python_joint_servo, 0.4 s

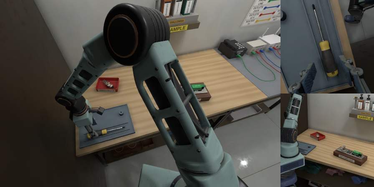R joints -44 46 30 103 -35 43 155, 238 442 85, 2 -4 -100, -89 -47 0, 56. Torso joints 405. Base. Head 12 51. Camera -6 151 736, 61 13 -78, 21 -98 0
arm.servo_j([-0.759, 0.795, 0.519, 1.792, -0.603, 0.752, 2.704])
arm.gripper.move(0.056)
torso.move(0.405)
base.move(0.000, 0.000, 0.000)
head.move(0.210, 0.891)

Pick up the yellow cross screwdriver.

arm.servo_j([-0.787, 0.857, 0.499, 1.781, -0.651, 0.711, 2.726])
arm.gripper.move(0.043)
head.move(0.208, 0.890)
